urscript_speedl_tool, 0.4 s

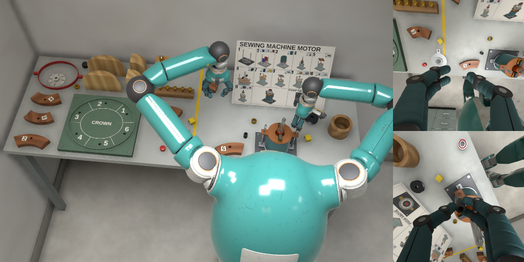R 394 1463 940, 0 100 0, -56 0 -83, 8, tips 0 -12 145, 12 15 146, -12 12 146. L 64 1362 1015, -1 100 0, 100 1 -10, 30, tips 0 24 145, 12 -23 147, -12 -23 147. Base. Camera 1668, -1 85 53, 100 1 0

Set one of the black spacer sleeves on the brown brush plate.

speedl(in_tool([-0.001, 0.000, 0.021, 0.00, 0.00, 0.00]), a=5) # right
rq_move(255) # right
set_thumb([0.000, 0.000, 0.000]) # right
set_index([0.000, 0.000, 0.000]) # right
set_middle([0.000, 0.000, 0.000]) # right
speedl(in_tool([0.000, 0.000, 0.000, 0.00, 0.00, 0.00]), a=5) # left
rq_move(195) # left
set_thumb([0.000, 0.000, 0.000]) # left
set_index([0.000, 0.000, 0.000]) # left
set_middle([0.000, 0.000, 0.000]) # left
set_base([0.000, 0.000, 0.000])
